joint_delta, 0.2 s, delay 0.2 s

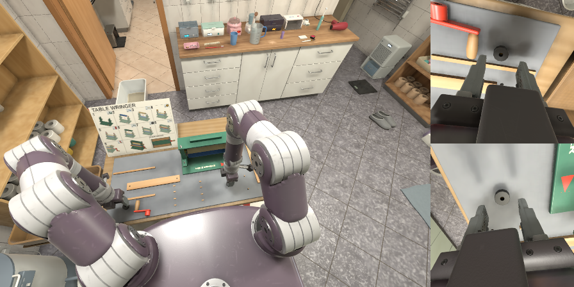R joints -8 43 52 85 -8 0 -73, 355 -148 941, 0 0 -100, 100 -1 0, 50. L joints 36 51 38 88 -1 3 145, 327 384 943, 0 0 -100, 1 100 0, 50. Torso joints 945. Base. Camera 13 -11 1808, 55 -10 -83, -18 -98 0

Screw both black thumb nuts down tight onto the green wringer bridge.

R505548540414503498492500 L495564501445495490510500 B500500500
